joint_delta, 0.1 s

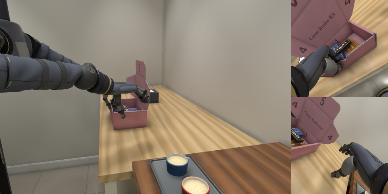R joints 57 79 -73 123 28 -27 55, 532 -264 151, 41 17 -90, 83 34 44, 84, tips 15 -2 125, 21 96 126, 4 97 126, -13 97 121, -28 96 107. L joints 55 27 -76 118 25 -91 73, 475 27 69, 1 0 -100, -99 11 -1, 0, tips 16 -38 123, 20 -50 124, 6 -49 125, -13 -48 121, -27 -48 109. Torso joints 719. Base. Camera 404 -914 357, 25 94 -25, 97 -26 0

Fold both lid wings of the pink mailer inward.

R576437435424558530435500t500500500i500500500m500500500r500500500l499501500 L499501499499498501501500t504464479i499520489m499512493r502505497l500500500 B500500500
